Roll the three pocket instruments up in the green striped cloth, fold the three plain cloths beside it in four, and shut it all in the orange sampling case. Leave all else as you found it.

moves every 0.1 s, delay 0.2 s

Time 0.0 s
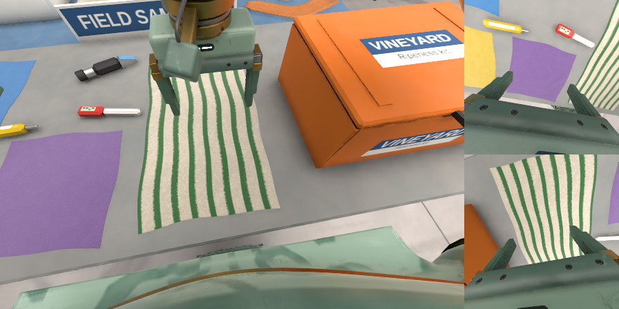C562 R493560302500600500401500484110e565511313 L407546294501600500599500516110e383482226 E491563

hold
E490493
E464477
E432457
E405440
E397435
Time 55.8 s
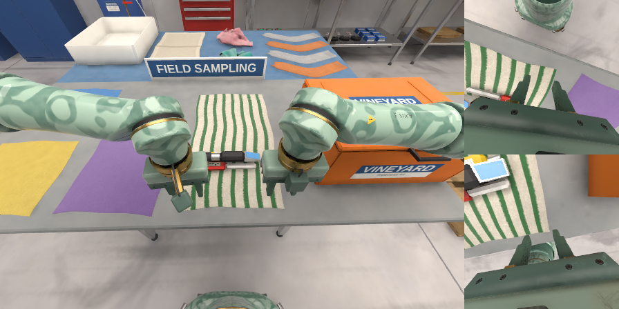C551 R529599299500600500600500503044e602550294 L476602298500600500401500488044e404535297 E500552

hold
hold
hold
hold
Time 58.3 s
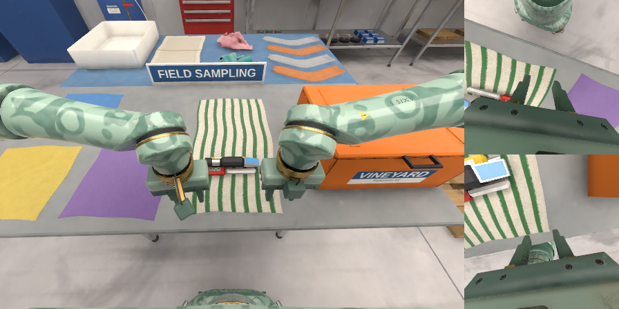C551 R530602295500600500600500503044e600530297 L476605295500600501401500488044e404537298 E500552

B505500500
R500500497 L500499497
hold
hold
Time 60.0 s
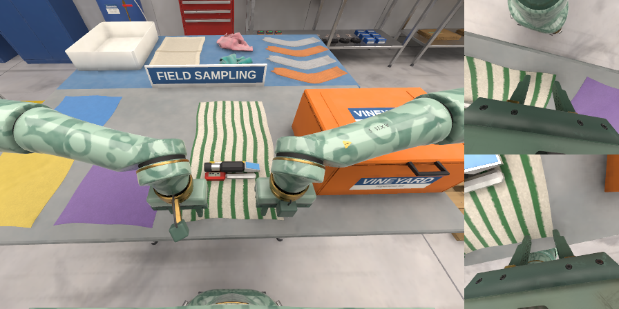C551 R527613291500600500600500501044e596539299 L475614290500600500400500498044e404543297 E500552

hold
hold
hold
R500500500 L500500499
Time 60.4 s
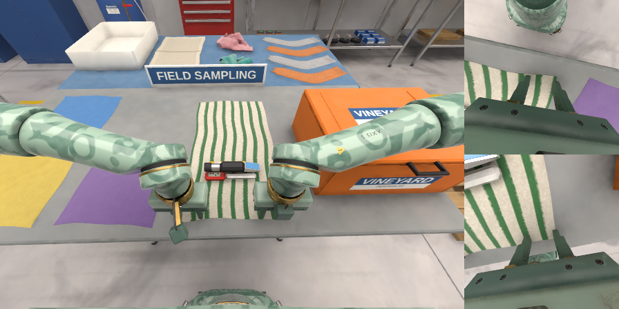C551 R527615291500600500600500501044e596539299 L475615290500600500400500500044e404543297 E500552

R500501500 L500501499
R500502500 L500502499
R500503499 L500502500
L500502500
R500502500 L500502500
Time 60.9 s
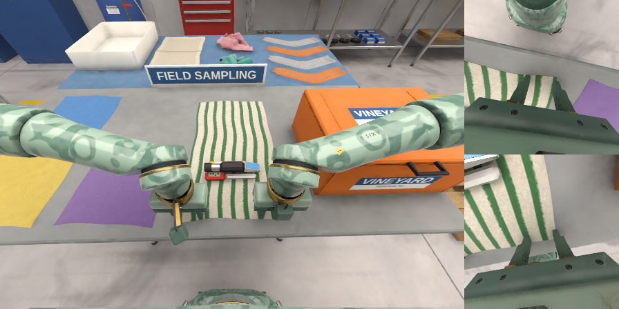C551 R527616291500600500600500501044e596540299 L475616290500600500400500500044e404544297 E500552

R500502500 L500502500
L500502500
R500502500500501500493 L501502500500500500492
R498502500 L502503500
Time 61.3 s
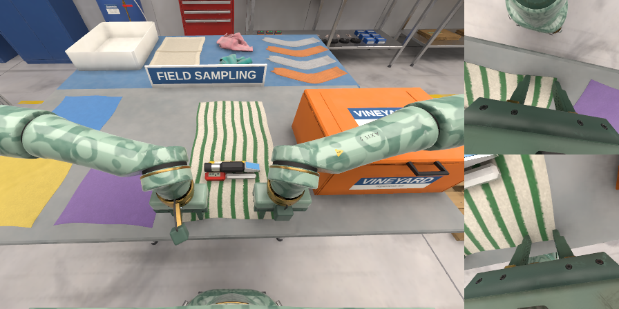C551 R527617291500600500600500501044e596540299 L475617291500600500400500500044e404544297 E500552

R498502500500500500495 L502502500500500500495
R498502500 L503502500
R498502500500500500493 L503502500500500500494
R497502500 L503502500
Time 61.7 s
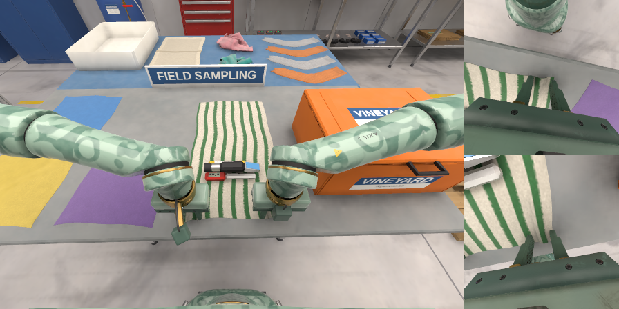C551 R526617291500600500600500500032e595541299 L475617291500600500400500500032e406544298 E500552

R497502499500500500495 L502502500500500500494
R497501499 L502502500
R498502500500500500494 L502502500500500500494
R498502500 L503502500
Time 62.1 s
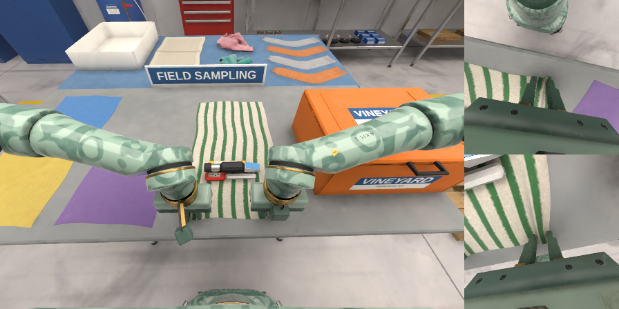C551 R525617291500600500600500500021e594541300 L476617290500600500400500500021e407545298 E500552

R498502500500500500495 L503502499500500500495
R497502500 L503502500
R497502499500500499496 L503502500500500500496
R497502499 L503502500
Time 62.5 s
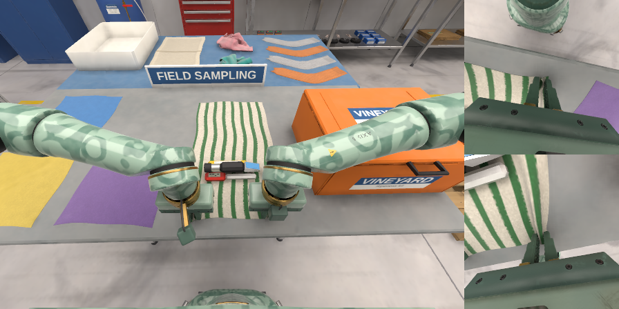C551 R524617291500600500600500500011e593541300 L478617290500600500400500500011e408545299 E500552

R497502500500500500495 L502502499500500500495
R498502500500500500495 L502502499
R498502500 L502502500
hold
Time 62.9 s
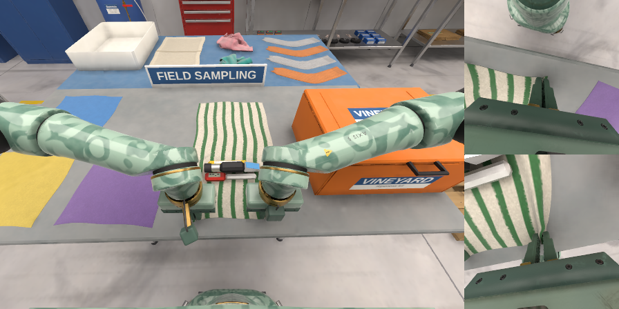C551 R523617291500600500600500501009e591541301 L479617290500600500400500500002e409545299 E500552

hold
hold
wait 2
R501496501498500500500 L500496501498499499500
R501490502496501500500 L500490502496499499500
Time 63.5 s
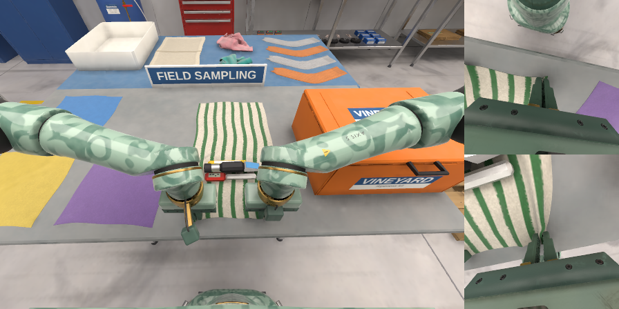C551 R522617291500600501600500501009e591541301 L479617291500600500400500500002e409545300 E500552

R501485503495501501500 L499484504495500500500
R501483503494500501500 L499481505495500500500
R501481506494500500500 L500480507494500500500
R500480509493500500500 L500480509493500500500
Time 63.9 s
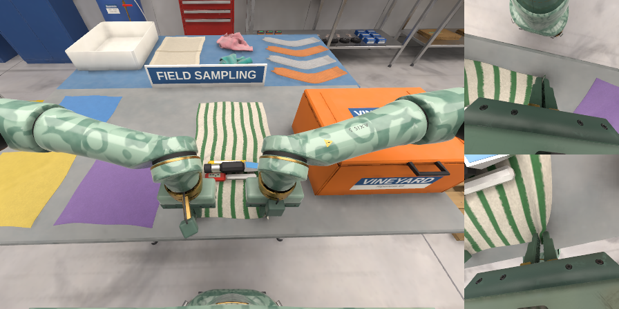C551 R523612292500600495600500500009e593538300 L479612292500600495400500499002e407542299 E500552

R500478512493500500500 L499479512493500500500
R500479514492500500500 L500479514492500500500
R500481516492500500500 L500481516492500500500
R500484516491500500500 L500484516492500500500
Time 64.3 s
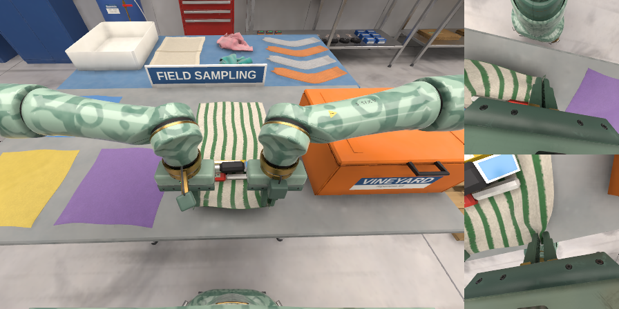C551 R523603296500599485600500500009e594534300 L479604296500599485400500499002e407537299 E500552

R500487518491500500500 L500487518491500500500
R500489520491500500500 L500489520490500500500
R500491521490500500500 L500491521490500499500
R500493522490500500500 L500492522491500499500
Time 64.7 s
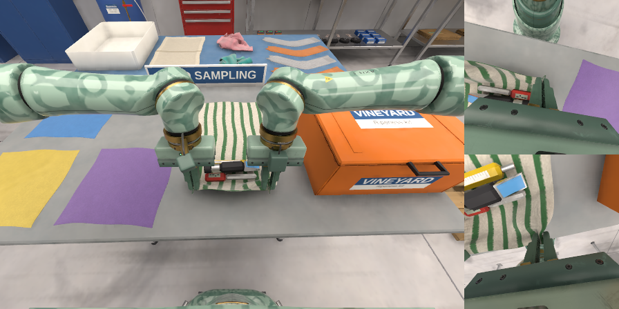C551 R523598303500596473600500500009e592532300 L479598303500596474400500499002e409535300 E500552

R500496522490500500500 L499495523491500500500
R500498522490500500500 L499498523490500501500
R501502523490500500500 L500503522490500500500
R501506523491500500500 L500506522491501500500
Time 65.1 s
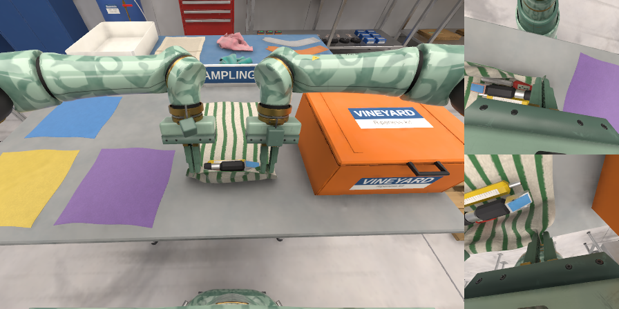C551 R523595313500590457600501500009e584531303 L479594313501591458400501499002e416533303 E500552

R500508521492500500500 L499508521492501500500
R500509518493500499500 L500509518493500500500
R500511515494500500500 L500512515494500500500
R500513512495500500500 L500513512495500500500
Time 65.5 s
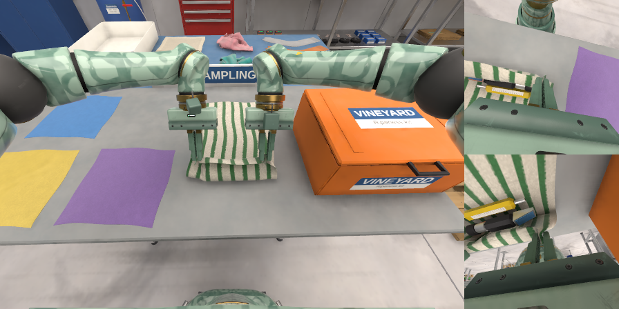C551 R523597323499584445600501500009e574534306 L479597322501584446400501500002e427535305 E500552

R500513509496500500500 L500513510496500500500
R500512507497500500500 L500512508496500500500
R500507504498500500500 L500507504
hold
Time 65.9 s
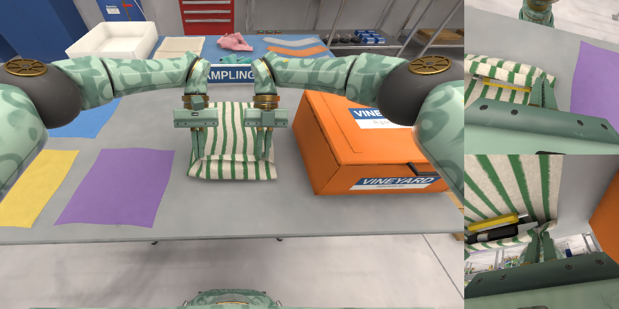C551 R523602328499579439600501500009e565539306 L479603328501579439400501499002e436539306 E500552

hold
hold
hold
hold
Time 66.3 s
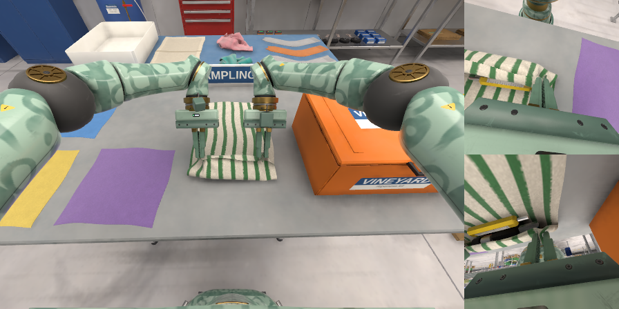C551 R523604329499578438600501500009e564539307 L479604329501579438400501499002e437540306 E500552

hold
hold
hold
hold
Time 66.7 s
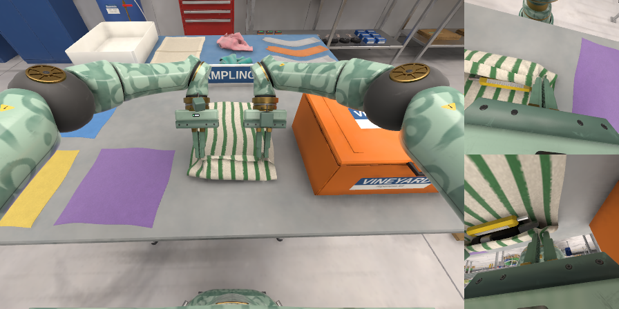C551 R523604329499578438600501500009e564539306 L479604328501579438400501499002e437540306 E500552

hold
R501501502 L499501502
R501503504501500500500 L499503504
R501505505 L499505506501500501500
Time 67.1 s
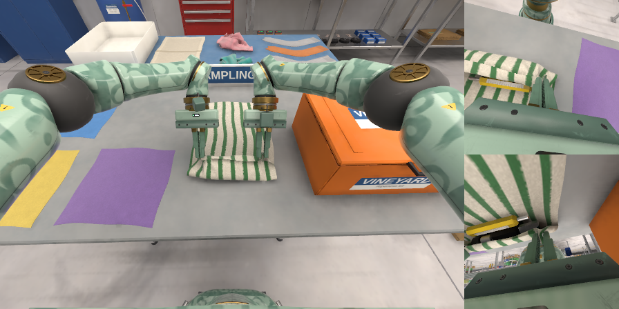C551 R523604329499578438600501500009e563539307 L479604329501579438400501499002e437540306 E500552

R501506506 L499505506
R502506506501500499500 L499506505502500500500
R502506505502500499500 L499507505
R501507504 L499507504
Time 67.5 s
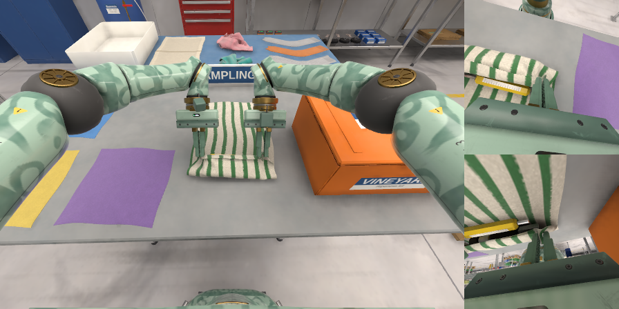C551 R523606332500579439600500500009e560541306 L478606331501579439400500499002e440542306 E500552

R501508503502500500500 L499508503502500500500
R501509502502500500500 L498508503
R501508502502500500500 L498508502502500501500
R502508502 L499508502502500501500
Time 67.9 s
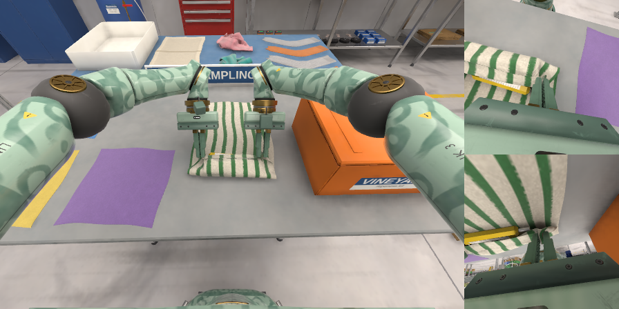C551 R523610333499581441600500500009e559543306 L478610333501581441400501499002e441544306 E500552

R502507501502500499500 L498507501
R502504501 L498505501
hold
hold
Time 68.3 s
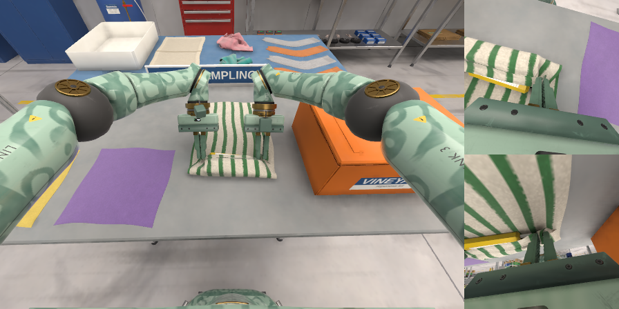C551 R523612334499582442600501500009e559545306 L478612334502581442400501499002e442545306 E500552

hold
R502498500 L498500500501500501500
R502495501 L499496501502500501500
R501491502502500500500 L499493501
R500489502 L500491501502501501500
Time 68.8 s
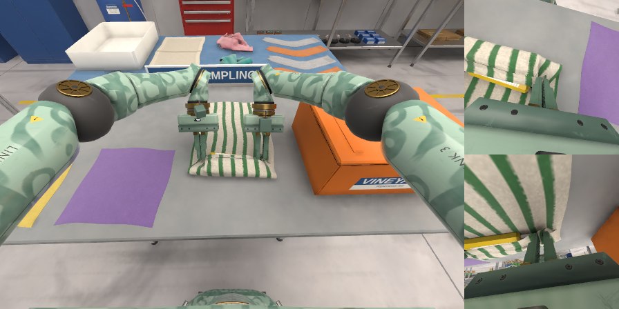C551 R523612334499582442600501500009e559544306 L478611334502582442400501499002e441544306 E500552

R500489502502500500500 L501490502
R500491502502500499500 L501490503502500500500
R500493504503500499500 L500492504503500500500
R500494507504500500500 L500494506504500500500
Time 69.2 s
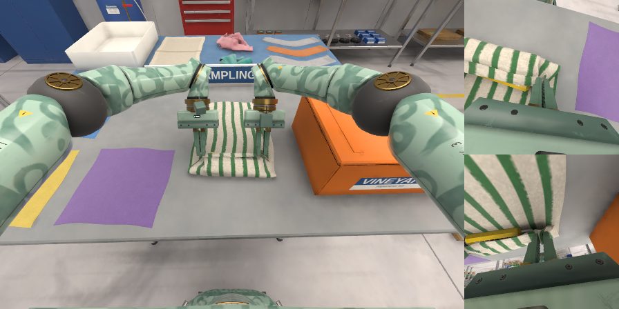C551 R523608335499583445600501500009e561541306 L478608335500583445400500500002e440542306 E500552

R500495510505500500500 L500495510505500500500
R500496512506500500500 L500496513506500500500
R500497514507500500500 L500497514507500500500
R500498514507500500500 L500498513507500500500
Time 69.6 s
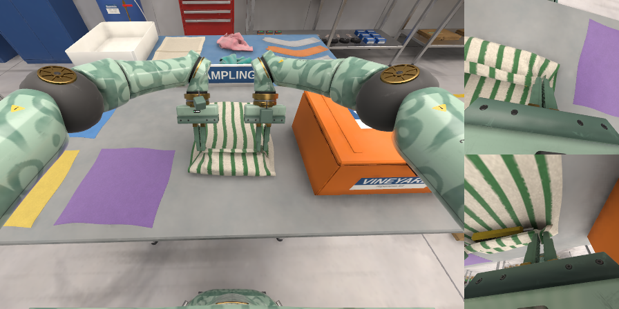C551 R523606339500587450600500500009e560539306 L478606338501587450400500500002e440540307 E500552

R500499513507500500500 L499499513507500500500
R500500512506500500500 L499500512506500500500
R500501512506500500500 L500501512506500500500
R500502511506500500500 L500502511506500500500
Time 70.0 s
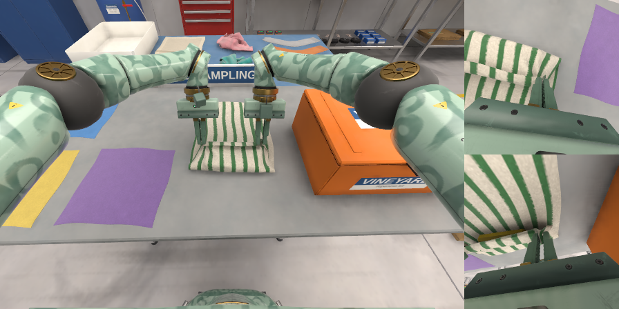C551 R523605344500591457600500500009e560538306 L478605343501590457400500500002e441539307 E500552

R501502511506500500500 L500502511506500500500
R501502511505500500500 L500502511505499500500
R500502509505500500500 L500502510505499500500
R500502508504500499500 L499502508504500501500
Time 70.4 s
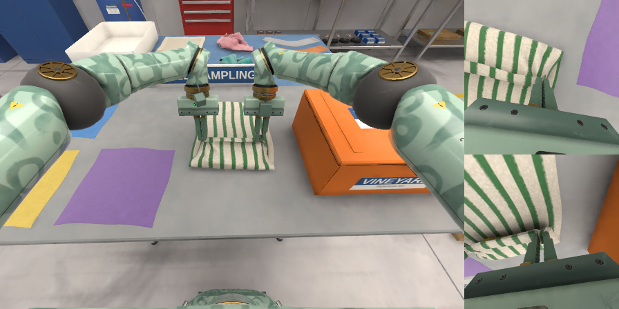C551 R523606349499594466600501500009e558539306 L478606349501594466400501500002e442539307 E500552

L499501504
R500500501501500500500 L500500501501500500500
hold
L500499499
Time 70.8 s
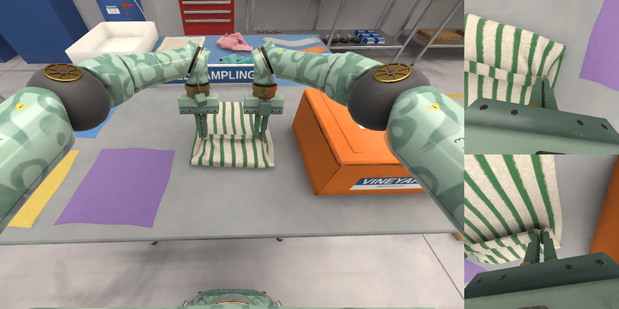C551 R523607352500595470600500500009e557539306 L478607352500595470400500499002e443540306 E500552

hold
R500500499 L500500499
R501503499 L500503499
R501506498499500500500 L499506498499500500500
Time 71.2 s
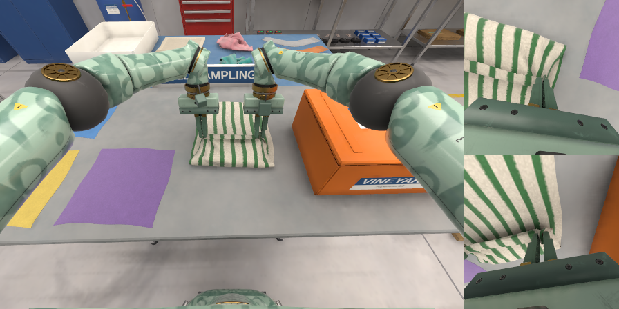C551 R523607352500596470600500500009e558539306 L478607352501596470400500499002e443539306 E500552

R501508497498500500500 L499508497498500500500
R501510497498500500500 L499510497498500500500
R501511497498500499500 L499511497498500500500
R501510497498500499500 L499510497498500501500
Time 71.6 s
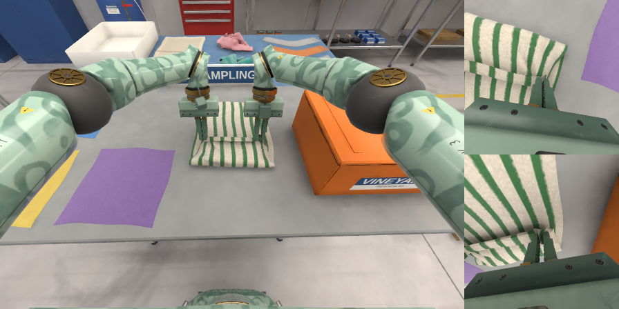C551 R523610351499595468600501500009e557542306 L478610351501595468400501499002e444542306 E500552

R501509497 L498509498
R501507498499500500500 L499508498499500500500
hold
R501502499
